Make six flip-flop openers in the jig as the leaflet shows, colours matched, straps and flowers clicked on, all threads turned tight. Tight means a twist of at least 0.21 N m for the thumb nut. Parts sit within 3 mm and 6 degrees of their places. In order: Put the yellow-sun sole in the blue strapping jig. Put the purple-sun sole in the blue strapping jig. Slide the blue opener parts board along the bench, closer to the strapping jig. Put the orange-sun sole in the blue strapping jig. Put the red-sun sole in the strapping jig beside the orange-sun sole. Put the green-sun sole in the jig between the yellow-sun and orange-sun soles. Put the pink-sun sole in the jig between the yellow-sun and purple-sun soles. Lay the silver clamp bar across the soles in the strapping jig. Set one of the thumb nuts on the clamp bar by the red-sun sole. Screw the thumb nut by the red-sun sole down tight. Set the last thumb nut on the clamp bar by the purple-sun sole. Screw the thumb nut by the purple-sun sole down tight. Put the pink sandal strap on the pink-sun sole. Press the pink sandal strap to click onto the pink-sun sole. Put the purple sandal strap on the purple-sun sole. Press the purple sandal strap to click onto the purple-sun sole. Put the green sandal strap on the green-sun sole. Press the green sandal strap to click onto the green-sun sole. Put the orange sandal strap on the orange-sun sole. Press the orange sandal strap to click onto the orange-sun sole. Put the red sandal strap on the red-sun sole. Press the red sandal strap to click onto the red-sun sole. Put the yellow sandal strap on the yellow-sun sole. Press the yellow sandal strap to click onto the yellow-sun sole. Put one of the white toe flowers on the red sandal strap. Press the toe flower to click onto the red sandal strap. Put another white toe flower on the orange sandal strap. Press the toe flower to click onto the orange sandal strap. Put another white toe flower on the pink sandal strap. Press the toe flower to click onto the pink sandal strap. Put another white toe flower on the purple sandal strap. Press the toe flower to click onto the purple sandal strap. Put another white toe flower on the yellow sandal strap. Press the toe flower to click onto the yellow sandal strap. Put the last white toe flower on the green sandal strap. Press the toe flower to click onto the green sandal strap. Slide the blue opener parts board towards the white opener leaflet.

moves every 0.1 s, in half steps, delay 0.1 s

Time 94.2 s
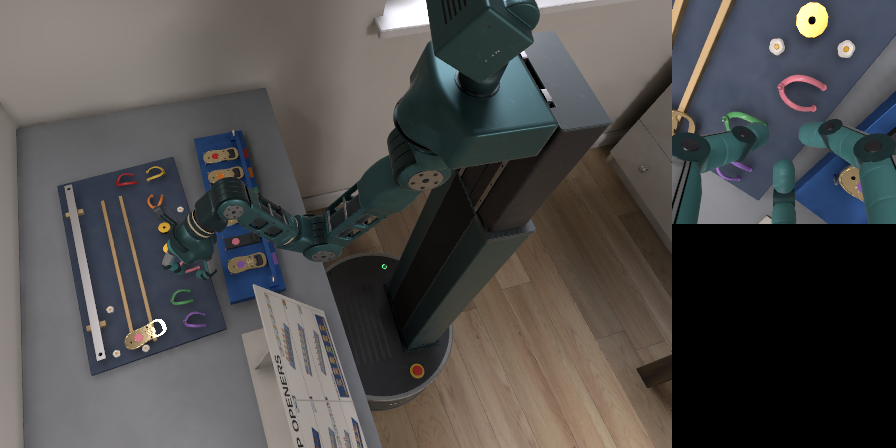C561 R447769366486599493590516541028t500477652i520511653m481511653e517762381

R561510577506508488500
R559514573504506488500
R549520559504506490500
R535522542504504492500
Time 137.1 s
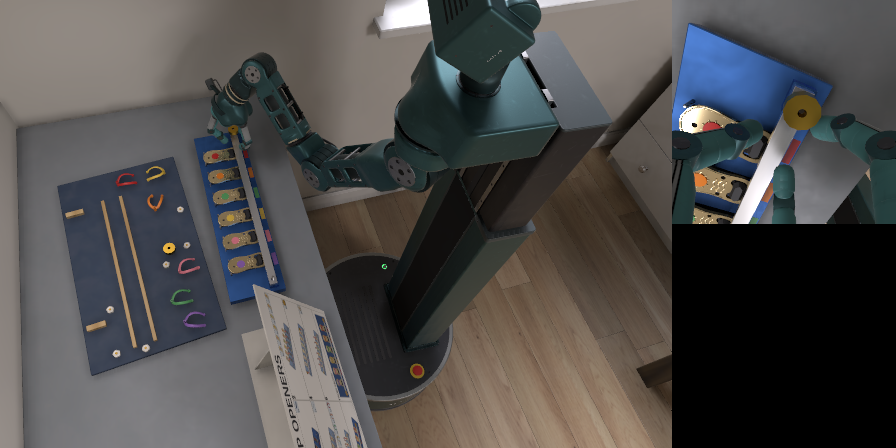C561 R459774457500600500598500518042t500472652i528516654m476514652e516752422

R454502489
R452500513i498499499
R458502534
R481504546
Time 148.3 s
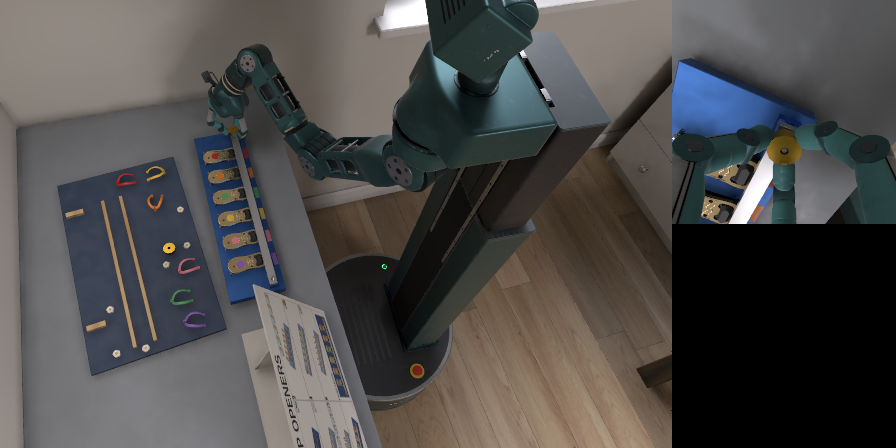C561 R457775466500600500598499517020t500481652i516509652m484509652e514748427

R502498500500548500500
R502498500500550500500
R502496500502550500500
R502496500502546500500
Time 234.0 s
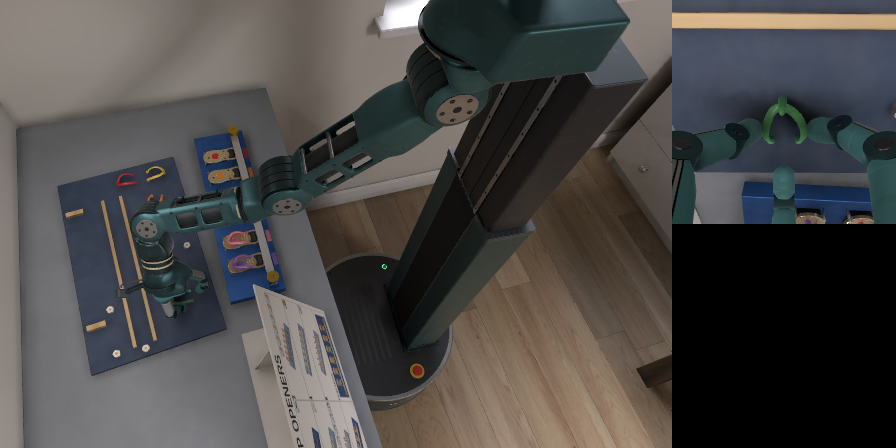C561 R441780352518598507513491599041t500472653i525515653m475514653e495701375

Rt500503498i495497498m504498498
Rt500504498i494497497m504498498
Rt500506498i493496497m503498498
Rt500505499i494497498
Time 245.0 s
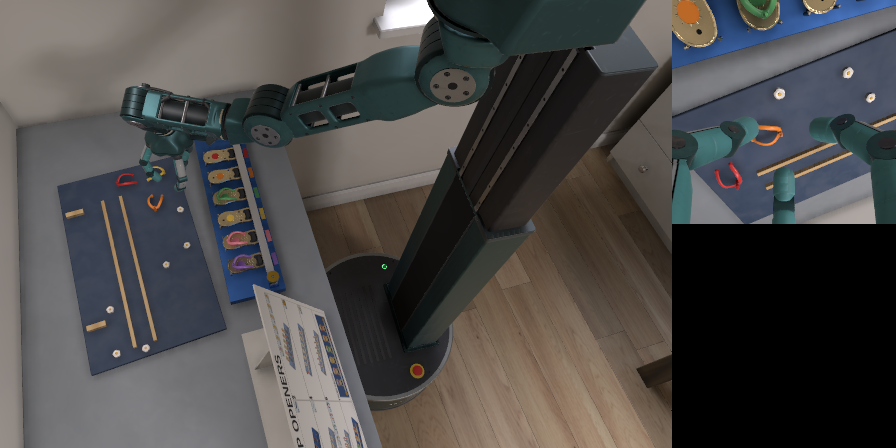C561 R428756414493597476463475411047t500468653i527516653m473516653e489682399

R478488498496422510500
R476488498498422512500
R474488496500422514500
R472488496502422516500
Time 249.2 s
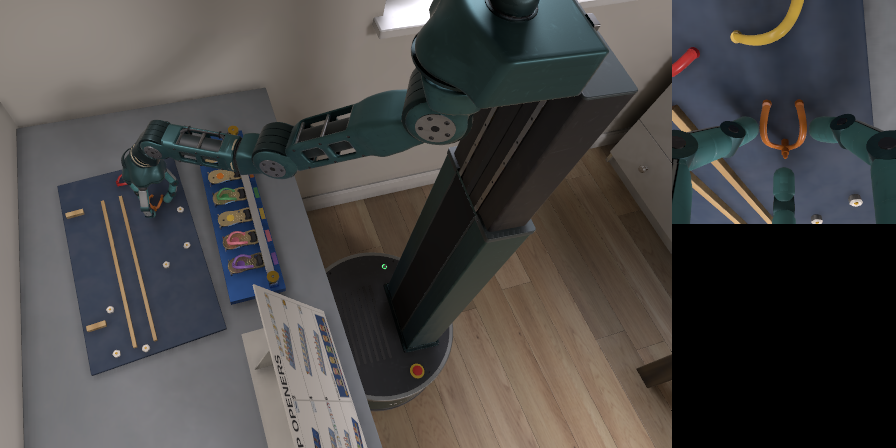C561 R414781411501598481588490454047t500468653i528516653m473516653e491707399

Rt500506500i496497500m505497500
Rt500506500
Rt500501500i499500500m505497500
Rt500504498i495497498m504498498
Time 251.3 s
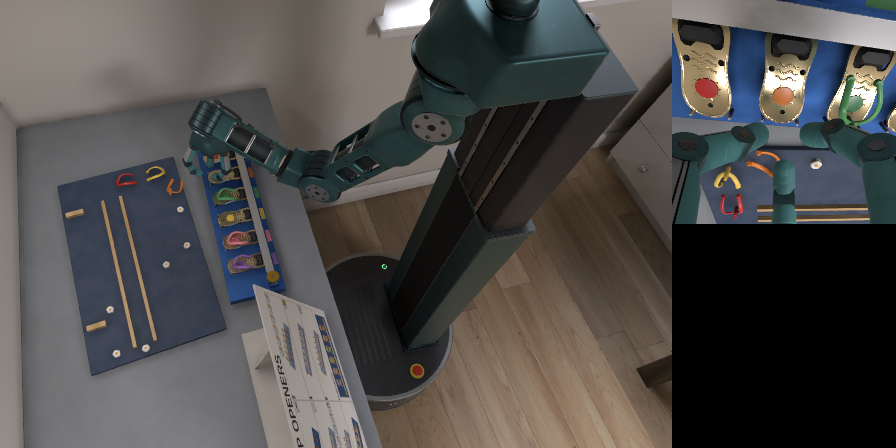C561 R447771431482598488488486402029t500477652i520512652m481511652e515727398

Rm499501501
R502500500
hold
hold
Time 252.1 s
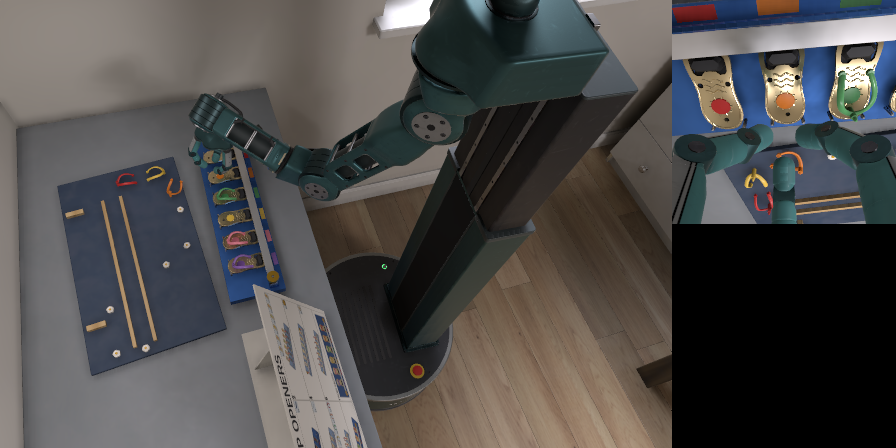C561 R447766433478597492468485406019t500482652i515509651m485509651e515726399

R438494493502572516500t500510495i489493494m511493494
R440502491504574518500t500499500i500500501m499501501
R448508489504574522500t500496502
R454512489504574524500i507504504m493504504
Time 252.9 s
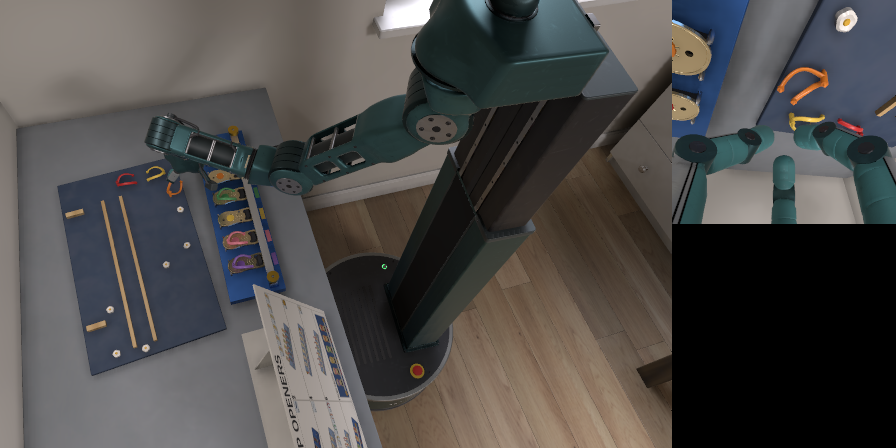C561 R427768430459586531409466477019t500482652i516509653m484509652e499716395

R488506484504572528500
R490502484504572530500
R492500484504572532500
R494498484504570534500
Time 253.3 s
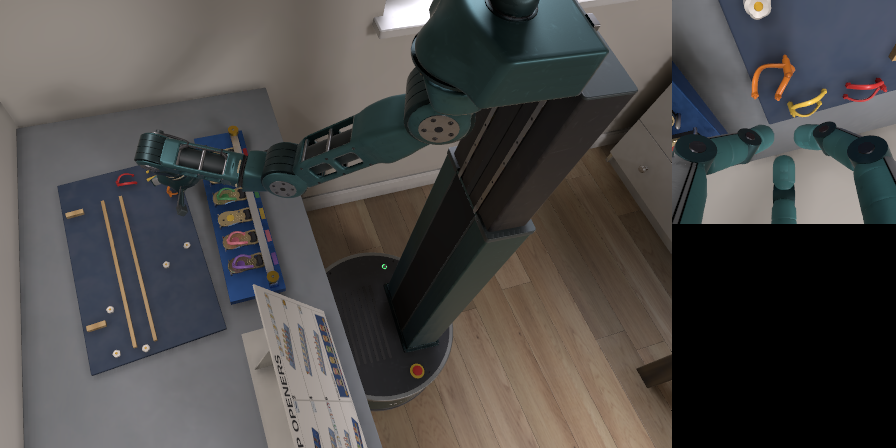C561 R424769427465576554418447522019t500482652i516509653m484509652e496713392

R496498482506568536500
R498498482506566538500
R498496482506566540500
R498496484505564542500
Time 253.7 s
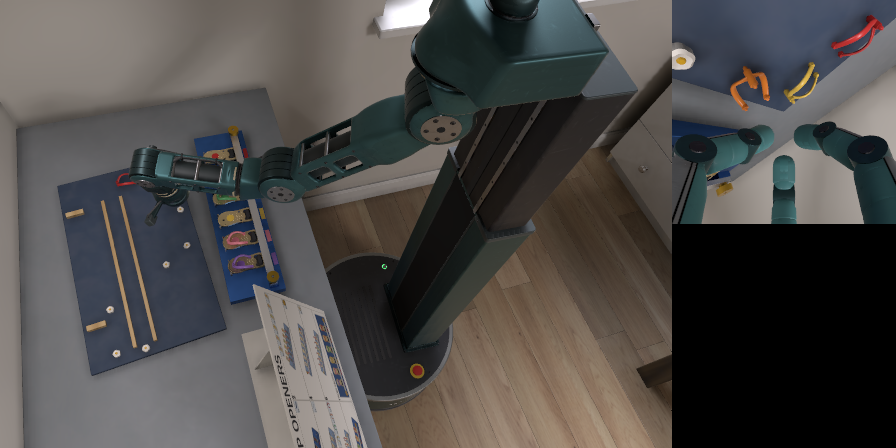C561 R424768424478566572454428552019t500482652i516509653m484509652e494712388

R498494484505562546500
R498496484503562548500
R498496484501560550500
R498494484501558550500
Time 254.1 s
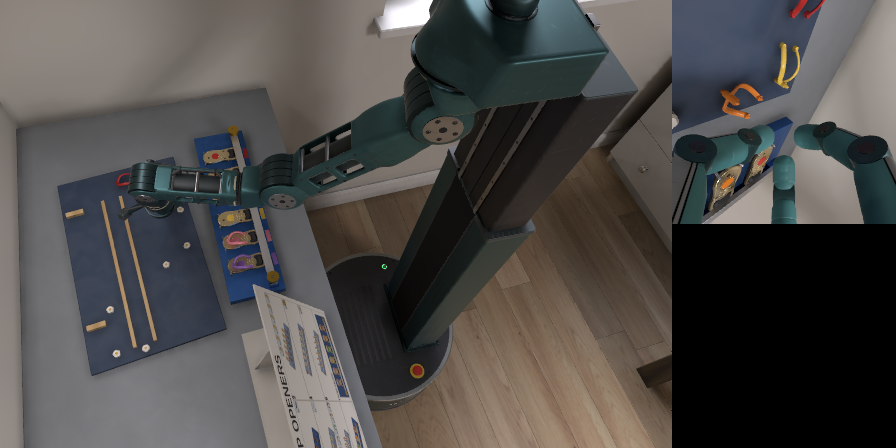C561 R423767420493558581506419559019t500482652i516509653m484509652e494713385

R498494484501556552500
R494496482499554554500
R494498482497552558500
R494500482495550558500
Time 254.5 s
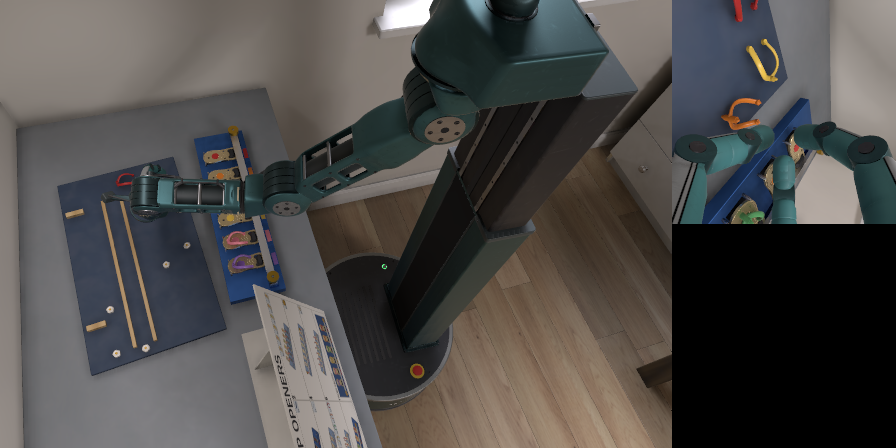C561 R423766417504558582557432545019t500482652i516509653m484509652e496714382

R494516484493544552500
R492534488493536546500
R496548492498520528500
R500548496
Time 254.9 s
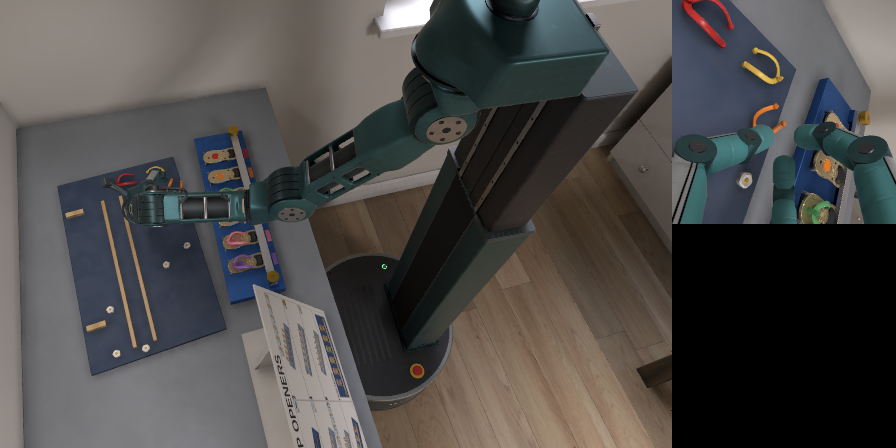C561 R421770414506563578588460526020t500482652i516509653m484509652e498716379

R502530498
R500510500
hold
hold
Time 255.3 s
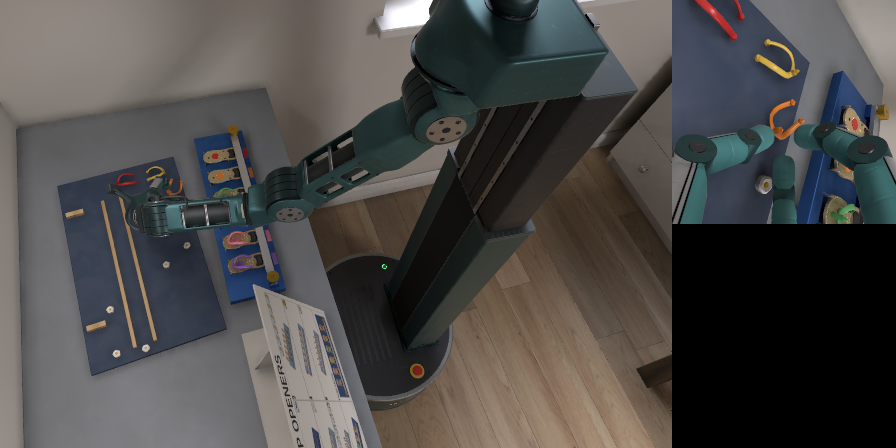C561 R422776414506563578589461525020t500482652i516509653m484509652e497715379

R502512514498500500500
R502524526
R502526526
R500518518
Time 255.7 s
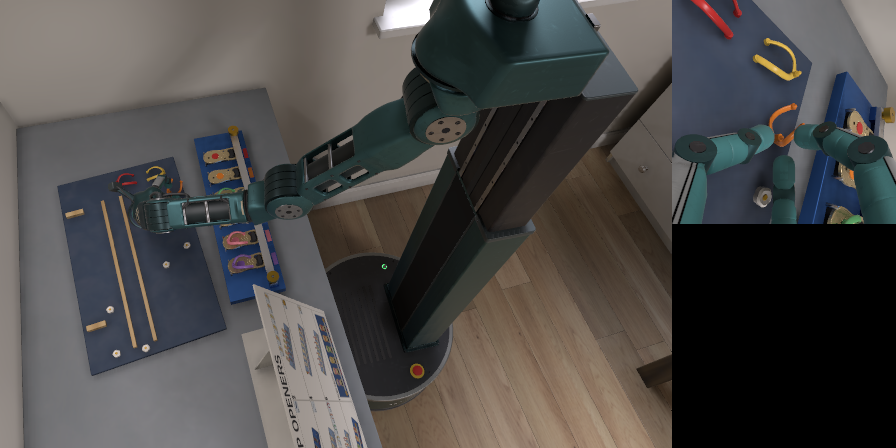C561 R422779417506563577589461525020t500482652i516509653m484509652e497715380

R500510510
hold
hold
Rt500502500i497498500m502499500
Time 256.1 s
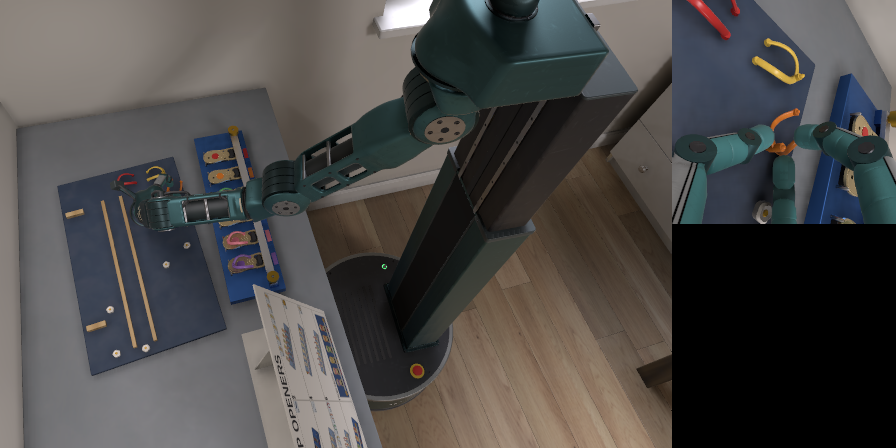C561 R422781419506563577589461525020t500482652i516509653m484509652e496714381

Rt500505500i495497500m504498500
Rm504497500
Rt500505500i495497500m505497500
Rt500505500i495497500m505497500
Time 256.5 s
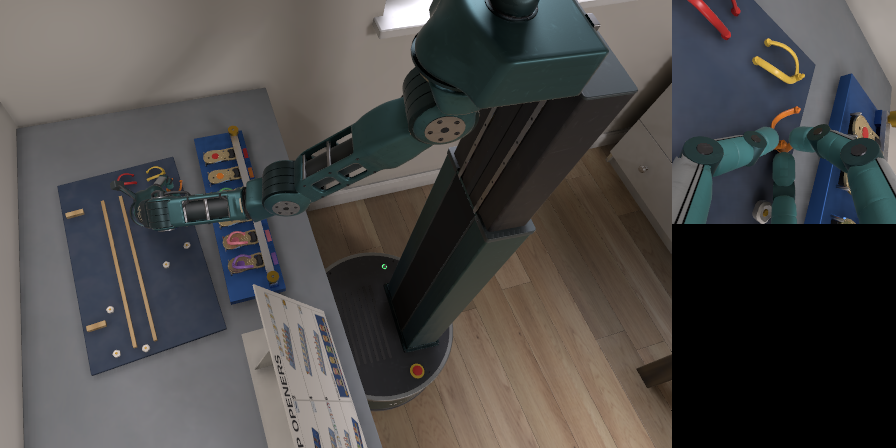C561 R422781419506563577589461525011t500486652i512507653m488507653e496714381

Rt500505500i495497500m505497500
Rt500505500i495497500m505497500
Rt500501499i497498498m503499498
Rt500504497i493496495m507496495
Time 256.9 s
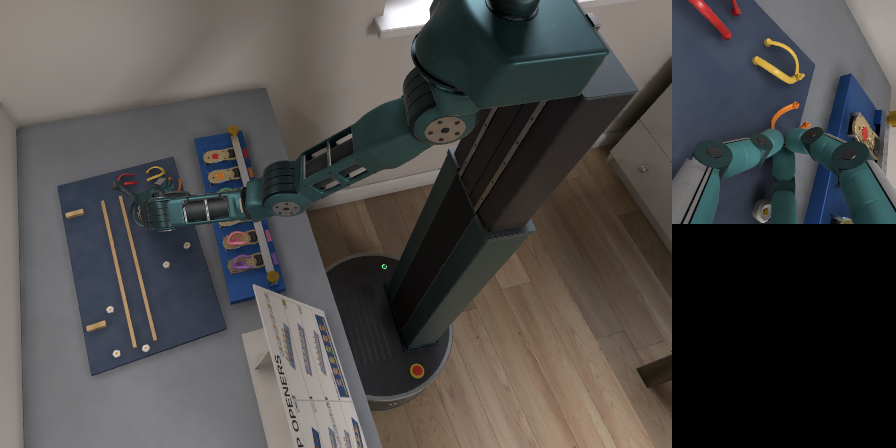C561 R422780419506563577589461525003t500490653i508505654m491505654e496714381

Rt500505496i492495494m508495494
R500502502m506497496
Rt500504498m504498498
hold
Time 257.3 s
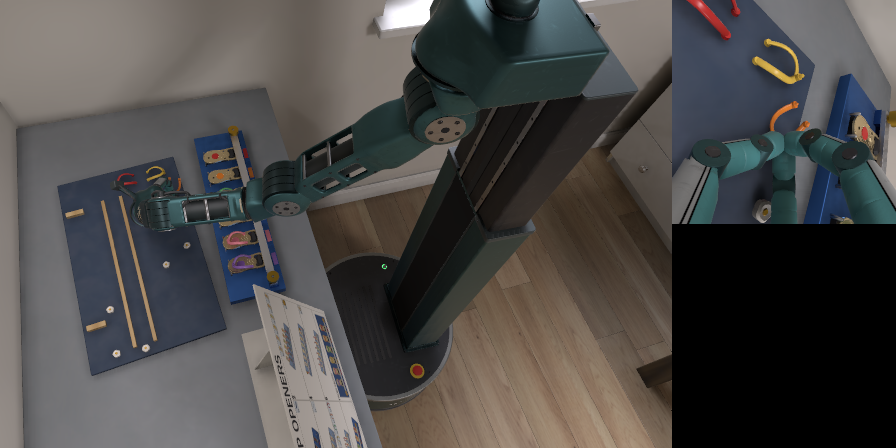C561 R422780419506563577589461525000t500493651i506504651m494503651e496714381

Ri495497497m504498498
Rt500502499
R502500502
R502490502
R500482502i494497497
R500484500t500502499
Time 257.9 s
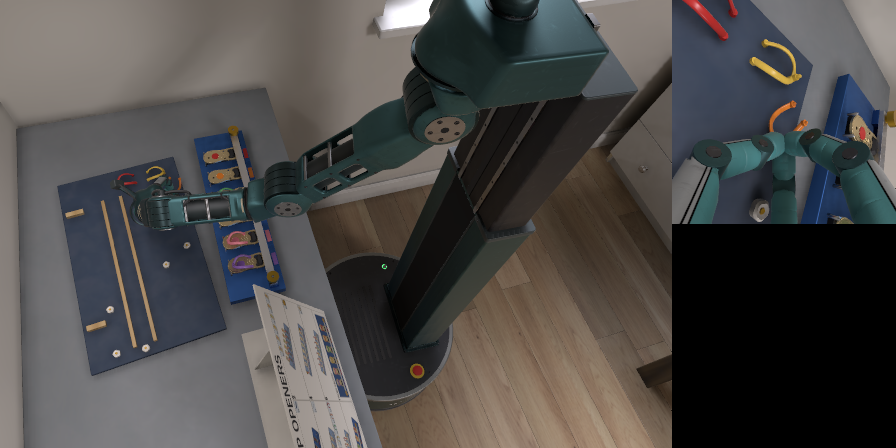C561 R422779419506563577589461525000t500493651i506504651m494503651e497715382

R500492500
Rt500502502i497498501m502499501
hold
Rt500496501i504502500m496502501
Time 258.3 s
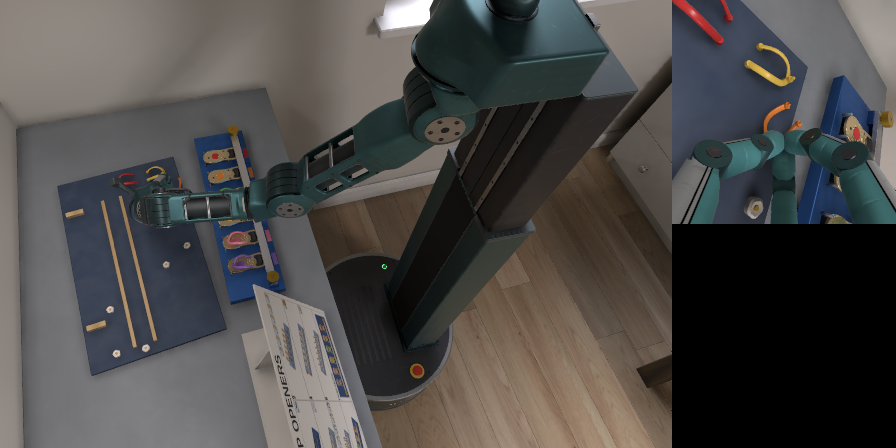C561 R422778419506563577589461525000t500492653i507504653m493504653e498715382

R498496496t500490499i509505498m492505499
R498490492
R498492490500496500500i506504500
R500496492502492500500
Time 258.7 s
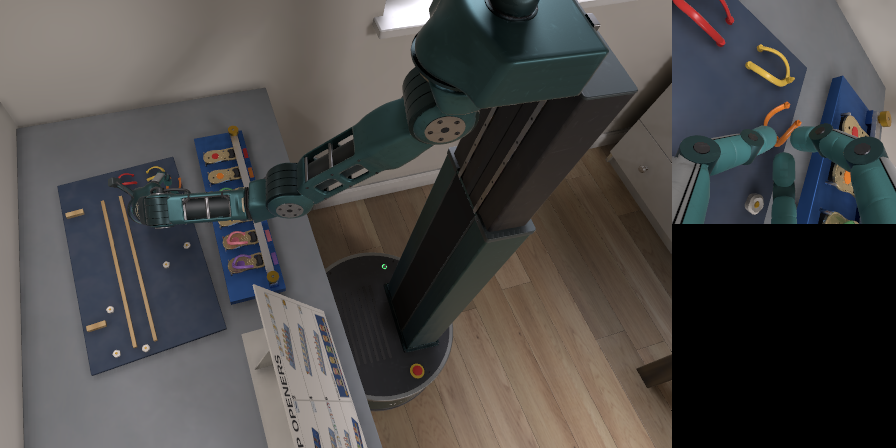C561 R422776418505563577589461526016t500483652i514508652m486508652e497715381

hold
hold
hold
R500510510
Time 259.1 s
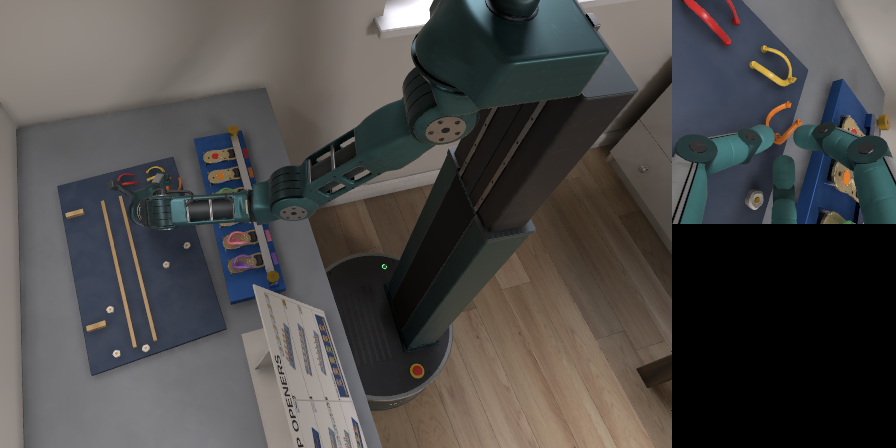C561 R422776417503563578588461528019t500482652i515509652m485509652e499717381

R502520518498498500500
R502522520
R502516516
R500508510
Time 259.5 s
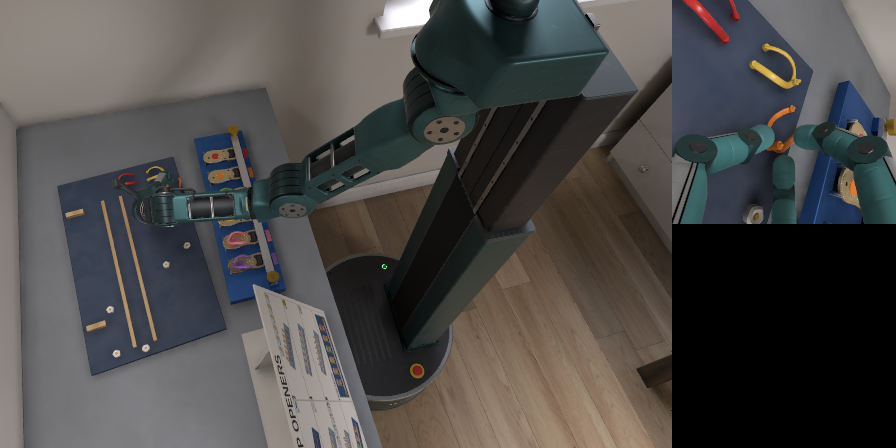C561 R422780420502563577587461529019t500482652i515509652m485509652e499717382

hold
hold
hold
Rt500505500i496498500m504498500
hold
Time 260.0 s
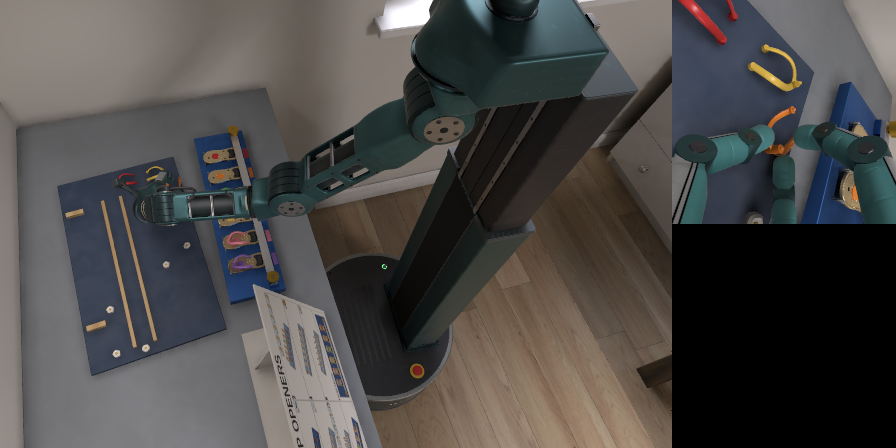C561 R422781421502563577587461529019t500482652i515509652m485509652e499716383

Rt500505500i496497500m504498500
Rt500505500i495497500m504497500
Rt500505500m504497500
Rt500505500i495497500m505497500
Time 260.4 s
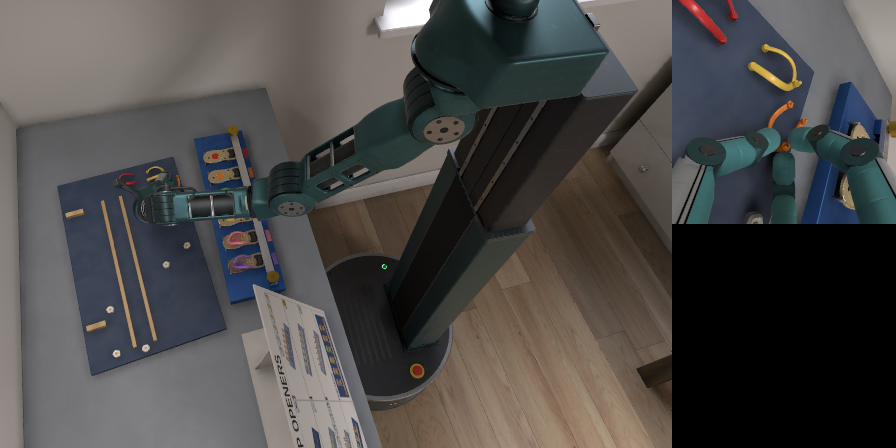C561 R422781421502563577587461529008t500488652i511506653m489507653e499716383

Rt500505500i495497500m505497500
Rt500501499i498499499m502499499
Rt500504497i494497496m507496495
Rt500506496i492496494m508495494
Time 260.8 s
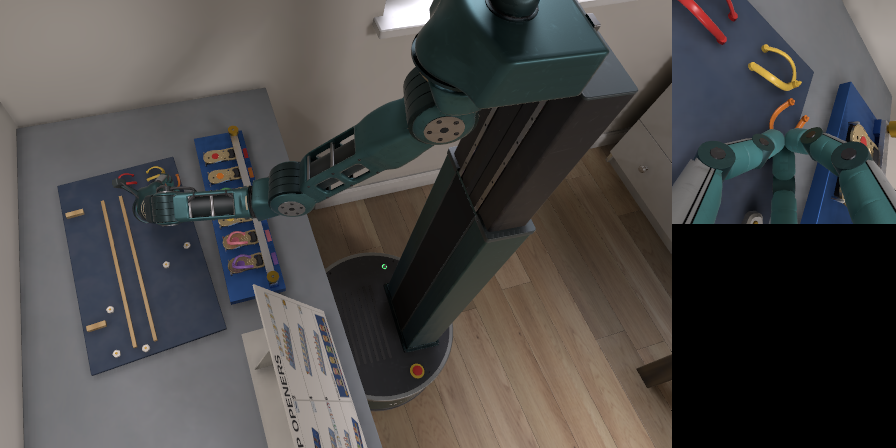C561 R422780421502563577587461529002t500491653i508505654m491505654e499716383

hold
Rt500504498i494497496
Rm505497497
hold
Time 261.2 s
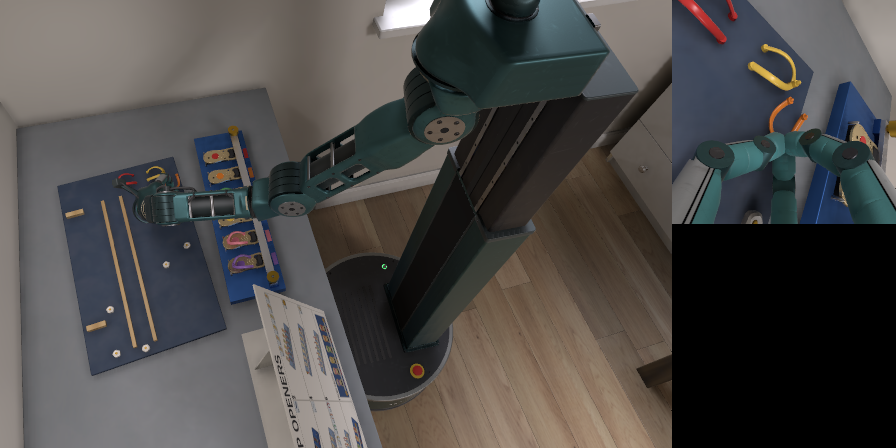C561 R422780421502563577587461529000t500493651i507504651m493504651e499716383

hold
R500490490t500492501i506503501m494503501
R500478478t500489501i509505501m491505501
R498472474
R500472476
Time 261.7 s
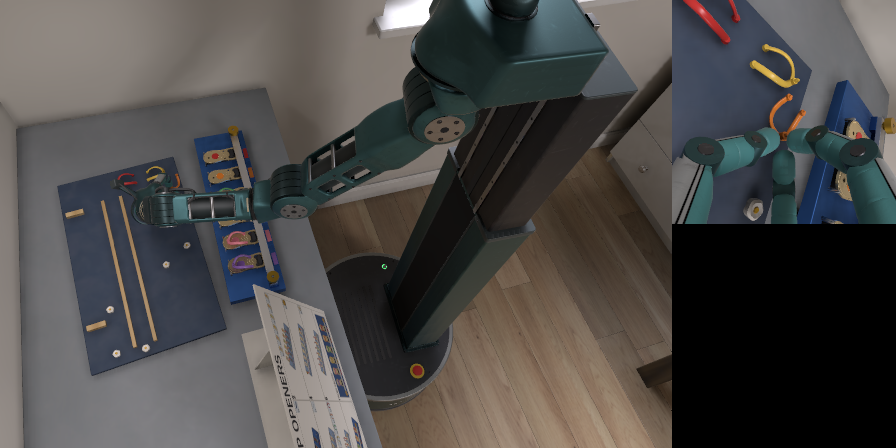C561 R422778418502563577587461529012t500485652i512507652m488507652e500717382

R500458484502498498500
R502446496502494492500
R502454504506480472500
R506474506511466448500
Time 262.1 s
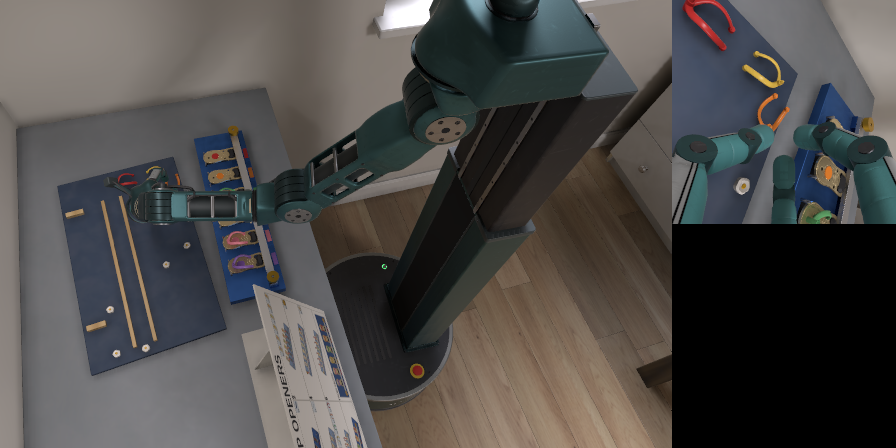C561 R422768416502562578585457532019t500482653i515509652m485509652e501719381

R506488504513456438500
R504498504509452436500
R504502504507450436500
R504500504505448438500
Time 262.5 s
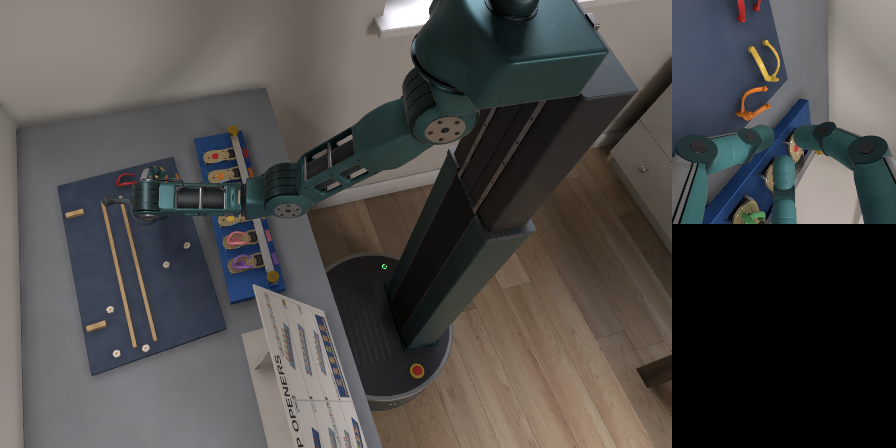C561 R423766417501555583544425549019t500482653i516509652m485509652e497715381

R504500504501446440500
R504500506499444440500
R502500506497444442500
R502502506495444444500
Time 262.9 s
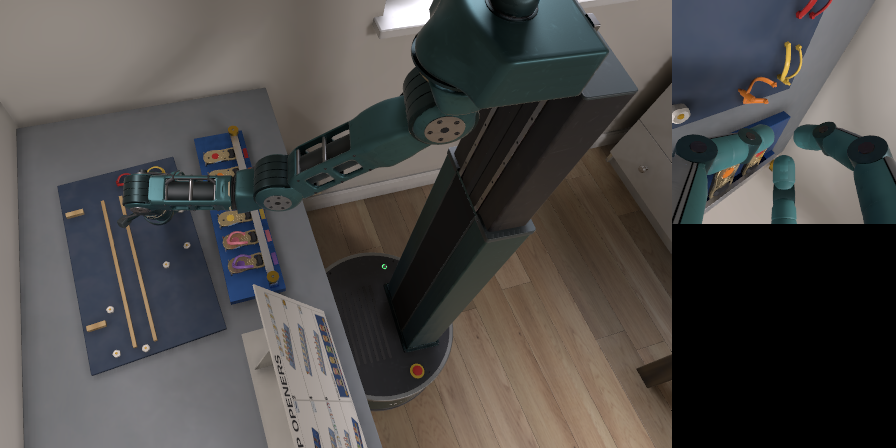C561 R424766418492556583487417554019t500482653i516509652m485509652e492710382

R502502506493442446500
R502502506493440446500
R500500506493438448500
R502500506491438450500
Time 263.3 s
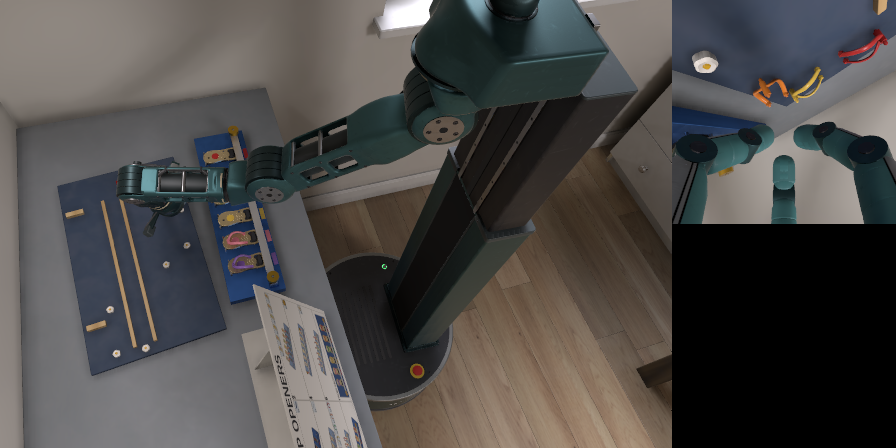C561 R424767419481565574436435541019t500482653i516509652m485509652e488706384

R502500506489436452500
R500500506489436454500
R498500506491434456500
R498500504493432458500
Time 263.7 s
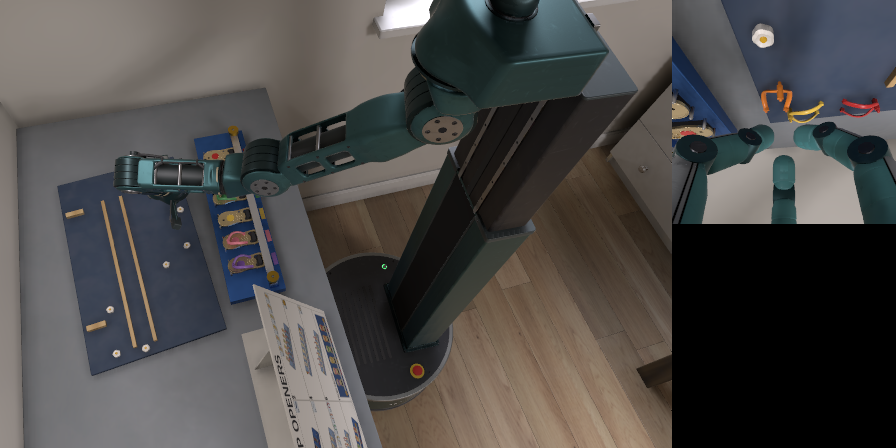C561 R424767420475578557407465507019t500482653i516509652m485509652e487703386

R498500504492430460500
R498500504494430460500
R498500506496428462500
R498500504498428464500
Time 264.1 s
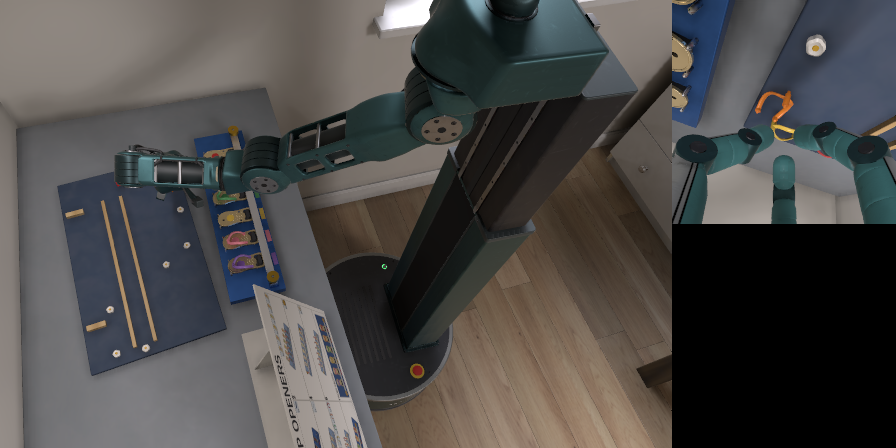C561 R423768420474588540409492459019t500482653i516509652m485509652e486703387

R498500502502428464500
R498498502506426464500
R498498502508426466500
R498498502510428466500
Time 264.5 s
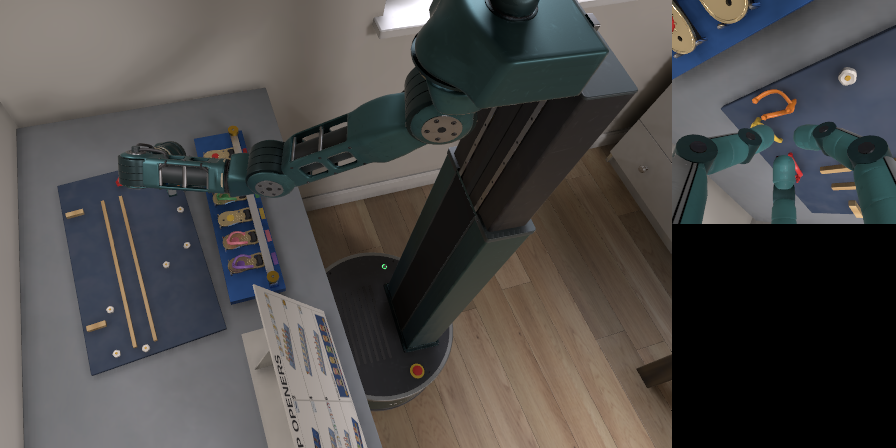C561 R423768421480594529443513419019t500482653i516509652m485509652e489706387

R498496500514430464500
R500500500518430464500
R500512500520434466500
R500530500518444470500
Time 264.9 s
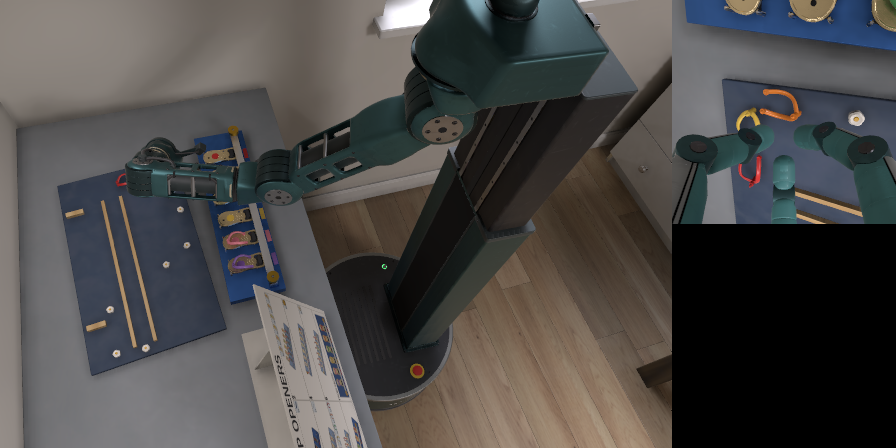C561 R423768421490594531495531405019t500482653i516509652m485509652e493711385

R500544500512466482500
R500550500
R500534500
R500512500500500502500
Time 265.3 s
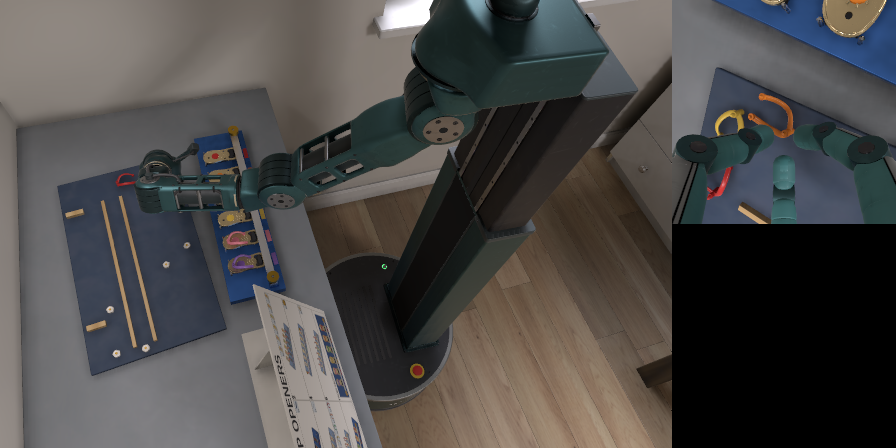C561 R423776421493593536518537409019t500482653i516509652m485509652e494712384

hold
hold
R500512502
R498524506500498500500
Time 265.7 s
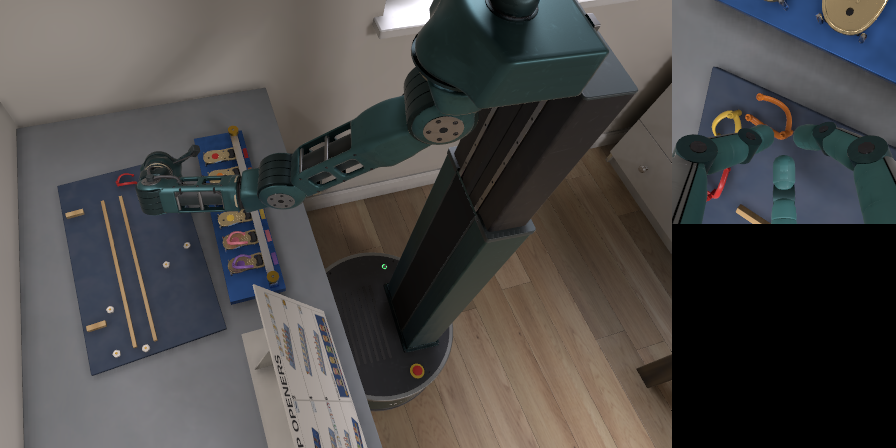C561 R423777421492593537518537409019t500482653i516509652m485509652e494712384

R498524508
R498518506
hold
R500502500
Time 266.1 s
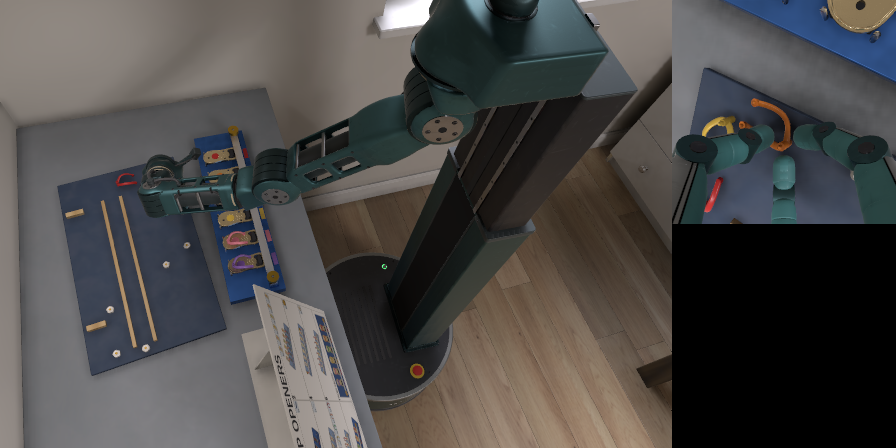C561 R422782423492593537519537409019t500482653i516509652m485509652e491709385

hold
Rt500505500i496498500m504498500
hold
Rt500505500i496498500m504498500
Rt500505500i496497500m504497500
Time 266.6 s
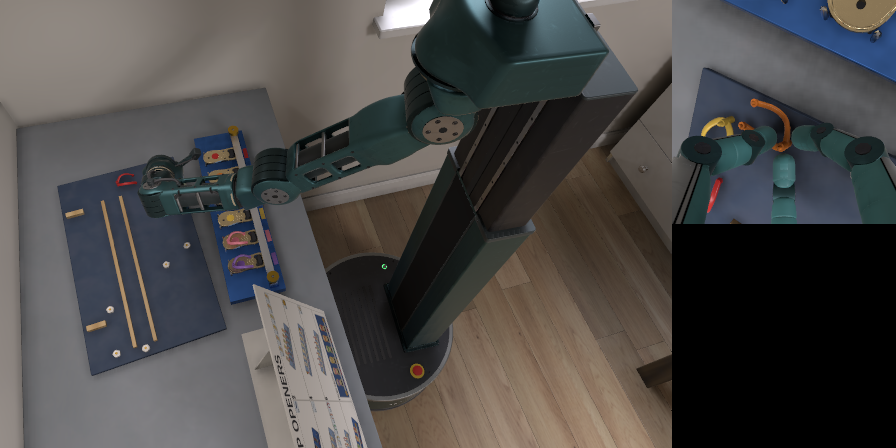C561 R422782423492593536519537409013t500485653i513508652m487508653e491709385

Rt500505500i496498500m504497500
Rt500501500i499500500m501499500
Rt500503498i495497497m505497497
Rt500505496i493496495m507496495
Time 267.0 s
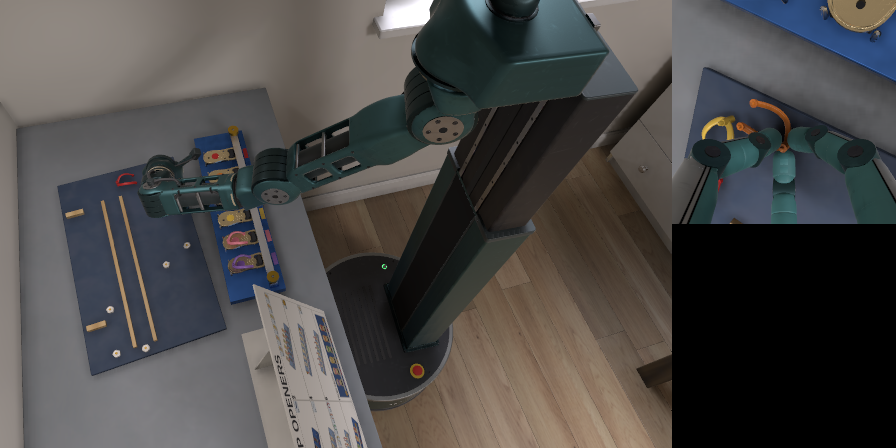C561 R422781423492593536519537409008t500489653i511506653m489506653e491709385

hold
Rt500505498i494496497m506497497
hold
hold
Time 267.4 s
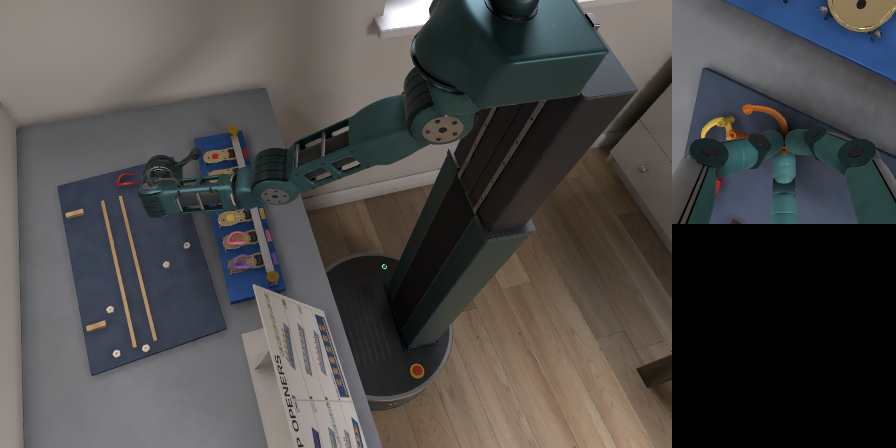C561 R422782423492593536519537409003t500490651i509505651m491505651e491709385

hold
R498488500
R498478500
R500474500502500500500
